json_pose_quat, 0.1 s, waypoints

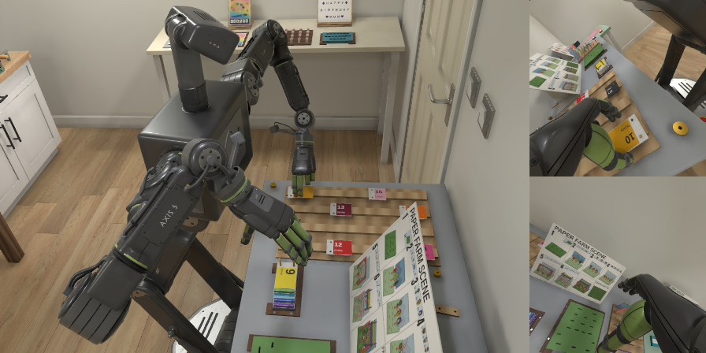R 301 -307 420, 0 0 -100, 100 0 0, 96, tips 15 -12 123, 21 106 124, 4 106 125, -13 107 122, -28 104 102. L 186 299 43, 1 -1 -100, -16 99 -1, 65, tips 15 -7 124, 24 -87 126, 6 -87 126, -10 -40 66, -21 -39 59. Base. Camera 506 -874 1069, -27 73 -63, 95 30 -7
{"right": {"position": [0.301, -0.307, 0.420], "rotation": [0.000, 0.707, 0.707, -0.001], "gripper": 0.096, "thumb": [0.015, -0.012, 0.123], "index": [0.021, 0.106, 0.124], "middle": [0.004, 0.106, 0.125], "ring": [-0.013, 0.107, 0.122], "little": [-0.028, 0.104, 0.102]}, "left": {"position": [0.186, 0.299, 0.043], "rotation": [0.002, -0.079, 0.997, -0.005], "gripper": 0.065, "thumb": [0.015, -0.007, 0.124], "index": [0.024, -0.087, 0.126], "middle": [0.006, -0.087, 0.126], "ring": [-0.010, -0.040, 0.066], "little": [-0.021, -0.039, 0.059]}, "base": [0.000, 0.000, 0.000]}

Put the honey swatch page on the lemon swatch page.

{"right": {"position": [0.300, -0.307, 0.420]}, "left": {"position": [0.187, 0.298, 0.044], "rotation": [0.002, -0.077, 0.997, -0.005], "little": [-0.021, -0.039, 0.058]}}
